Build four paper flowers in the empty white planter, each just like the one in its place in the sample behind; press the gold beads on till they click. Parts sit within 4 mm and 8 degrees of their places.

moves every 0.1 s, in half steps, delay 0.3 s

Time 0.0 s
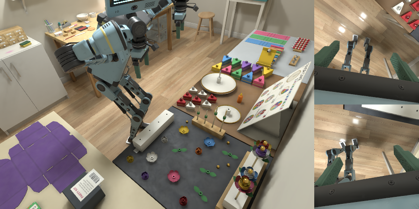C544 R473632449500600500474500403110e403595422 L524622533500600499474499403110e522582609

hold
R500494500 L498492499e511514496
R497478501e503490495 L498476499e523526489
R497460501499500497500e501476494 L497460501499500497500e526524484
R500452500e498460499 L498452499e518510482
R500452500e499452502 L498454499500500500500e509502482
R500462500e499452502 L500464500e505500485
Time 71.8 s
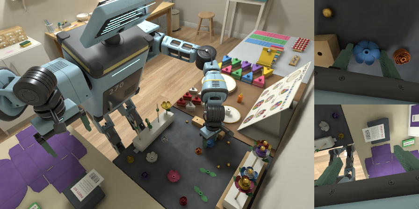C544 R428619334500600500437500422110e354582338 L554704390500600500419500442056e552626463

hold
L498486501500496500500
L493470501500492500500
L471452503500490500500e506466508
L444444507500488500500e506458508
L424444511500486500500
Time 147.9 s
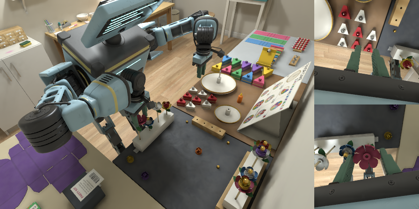C544 R473654385500600500450500414055e426590324 L547647456500600500438500422024e554604531

R477508516
R486508508
R497510503
R500512500
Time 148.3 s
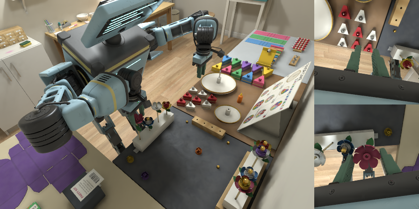C544 R468655388500600500450500414055e426590324 L547647456500600500438500422024e554604531

R500512500
R500508500
hold
hold
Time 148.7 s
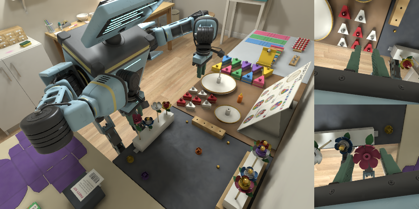C544 R467657389500600500450500414055e427591324 L547647456500600500438500422024e554604531

R500510500
R499520498e502506499
R499524498e504504502
R500522500e506506501
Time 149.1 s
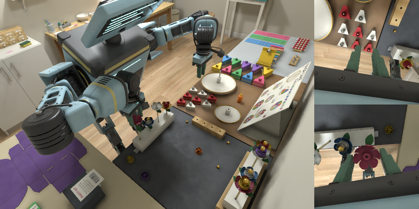C544 R467658389500600500450500414055e427592324 L547647456500600500438500422024e554604531

R500516500e506510501
R500512500
R500510500
R500502500500500500513
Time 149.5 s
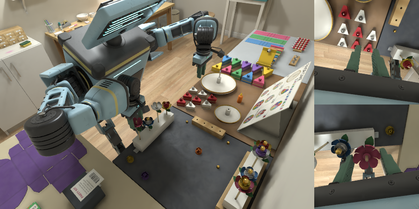C544 R466663389500600500450500414055e428593324 L547647456500600500438500422024e554605531

hold
hold
hold
hold
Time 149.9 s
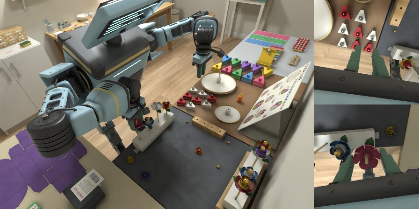C544 R467665389500600500450500414061e428595323 L547647456500600500438500422024e554605531

hold
R500484500
R502466499
R506448495
R516442487500502500500
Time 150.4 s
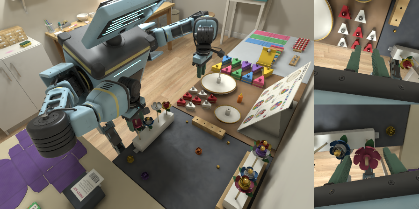C544 R466665389500600500450500414068e428595323 L547647456500600500438500422024e554605531

R542452466500504500500e486480501
R563470447500504500477e493492501
R556496439500504500500
R535518441500506500500
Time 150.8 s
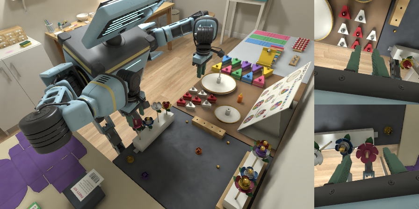C544 R468655388500600500449500414068e426590324 L547647456500600500438500422024e554605531

R494542448
R455562457499504498500
R431572468499506498500
R423574475500506500500e425538481
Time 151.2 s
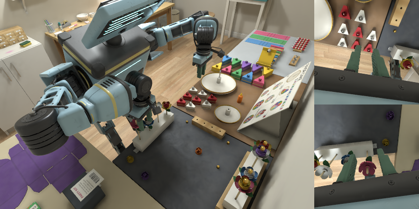C544 R479653375500600500446500416045e423592323 L547647456500600500438500422024e554605531

R421576479498504501500
R427578482500504500500
R441584491500506500500
R460588501500506500500
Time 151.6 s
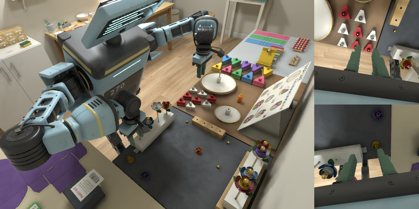C544 R466668368500600500443500418045e409601317 L546647456500600500438500422024e554604531

R486584511498504501500
R507574518498504501500e540534499
R511552514500504500500e533522499
R505532506e516516500
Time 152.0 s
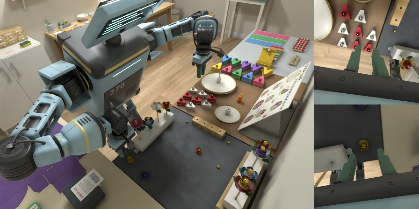C544 R453686366500600500440501420045e398612316 L546647456500600500438500422024e554604531

R500516503
hold
hold
hold
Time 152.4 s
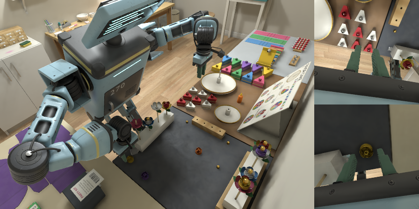C544 R454698369500600500438500422045e404618316 L547647456500600500438500422024e554605531

R500512500500502500497
R500524503500502500496
R500526503500500500497
R500520500
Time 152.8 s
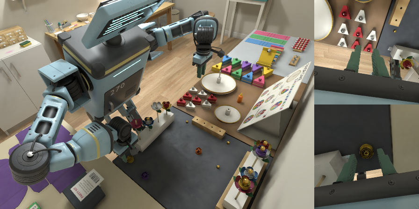C544 R454699369500600500438500422045e404619316 L547647456500600500438500422024e554604531

R498512501500500500497
hold
R500500500500500500497
hold
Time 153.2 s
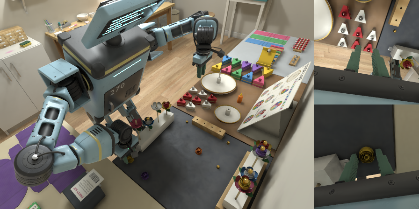C544 R454704369500600500438500422036e405622316 L547647456500600500438500422024e554605531

R502500499500500500497
hold
R500500500
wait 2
R500484500
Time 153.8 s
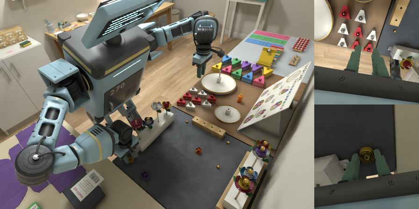C544 R454704369500600500438500422032e405622316 L547647456500600500438500422024e554605531

R497464497
R493442488
R489424483e463452499
R503410487
R523408500
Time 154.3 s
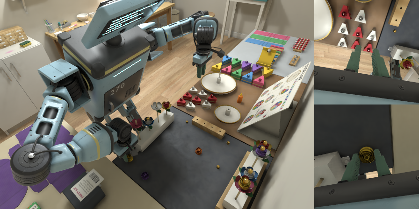C544 R454699369500600500438500422032e404620316 L547647456500600500438500422024e554605531

R544412513
R560416524e562448507
R568420530e575444514
R568422533e573448518
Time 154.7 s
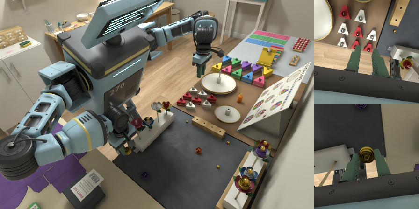C544 R456680367500600500437500422032e400610316 L546647456500600500438500422024e554604531

R559426538e566454521
R544432545e557456526
R513452551e539462520
R486474553
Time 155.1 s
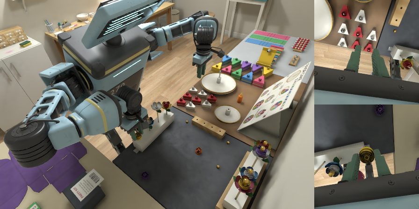C544 R471662373500600500437499422032e415598319 L547647456500600500438500422024e554605531

R477486539
R479498522502500499500
R489502509
hold
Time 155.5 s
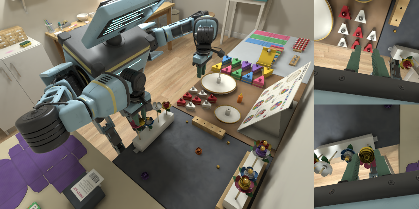C544 R473653383500600499437499422032e425590324 L547647456500600500438500422024e554604531

hold
R500500500
R498500501
R491504508
R481508515
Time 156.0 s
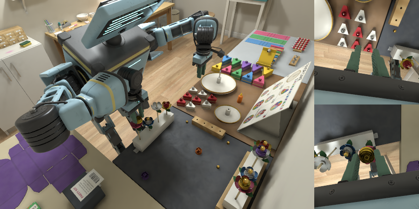C544 R470653386500600500437500422032e425589324 L547647456500600500438500422024e554604531

R481508518
R484506515
R489508509
R497510503
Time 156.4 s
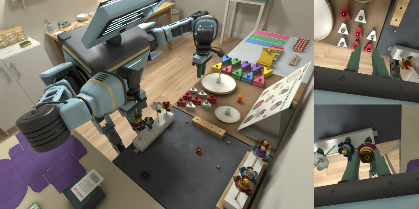C544 R467654388500600500437500422032e425589324 L547647456500600500438500422024e554604531

R500512500
R500514500
hold
hold
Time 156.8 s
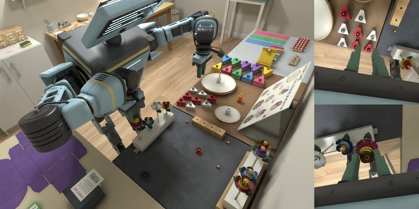C544 R466656390500600500437500422032e426590324 L547647456500600500438500422024e554604531

hold
R500508500e501498502
R502518499e504502502
R502520499
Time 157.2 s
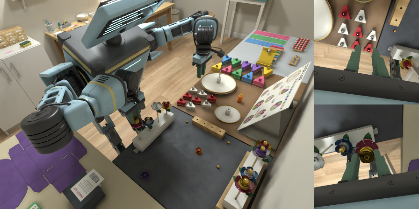C544 R466657390500600500438500422032e427591324 L547647456500600500438500422024e554604531

R500516500
R500510500
R500506500500500500510
hold
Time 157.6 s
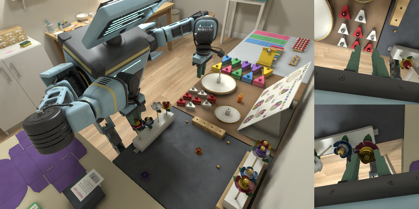C544 R466660390500600500437500422032e427592324 L547647456500600500438500422024e554605531

hold
hold
hold
hold
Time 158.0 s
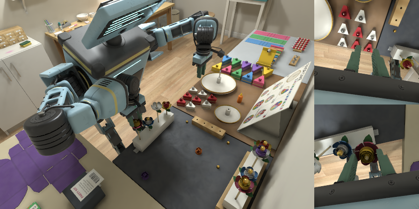C544 R466662390500600500437500422042e428593324 L547647456500600500438500422024e554605531

R500486500
R499472498
R501470489
R504476476
R508498452
R513522430500500500503
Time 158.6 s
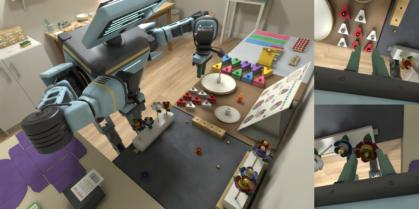C544 R466658389500600500438500422042e427591324 L547647456500600500438500422024e554605531

R516542418e450534479
R518548414
R516552415
R516554418
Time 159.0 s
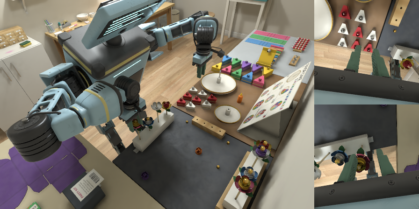C544 R468659377500600500437500422045e418594321 L547647456500600500438500422024e554605531

R514562422
R513570430
R510580446e495534497
R510586461e507532499
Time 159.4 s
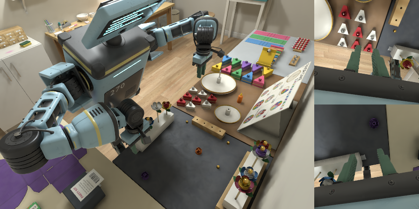C544 R472671359500600501438500422045e409603317 L547647456500600500438500422024e554605531

R505580478
R501568492
R500548497
R500528500
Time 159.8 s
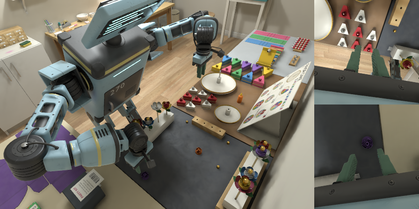C544 R474689348500600500438500422045e407611316 L547647456500600500438500422024e554605531

R500512500
R501504502
hold
hold
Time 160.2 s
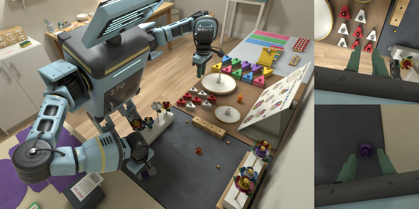C544 R474698347500600500438500422045e408616316 L547647456500600500438500422024e554604531

R500512500500500500497
R501526502500500500496
R501530502
R500524500500500500497
